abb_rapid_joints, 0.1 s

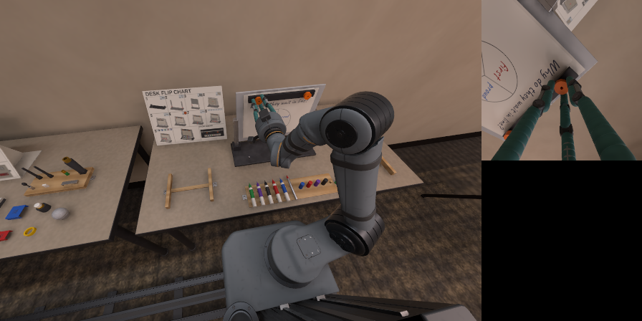R joints 81 -110 22 136 55 -84 18, 609 -27 333, 100 0 -1, 0 100 8, 30. Torso joints 688. Base. Camera 14 156 734, 60 -11 -79, -17 -98 0
MoveAbsJ [80.8,-109.9,22.2,135.9,55.1,-83.8,17.8], vmax, fine, tool0;
g_MoveTo 30.1;
Set_torso [687.7];
Set_base [0.0,0.0,0.0];

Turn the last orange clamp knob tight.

MoveAbsJ [80.9,-110.4,22.1,135.7,55.9,-83.8,19.3], vmax, fine, tool0;
g_MoveTo 0.0;
Set_base [0.0,-0.1,0.0];
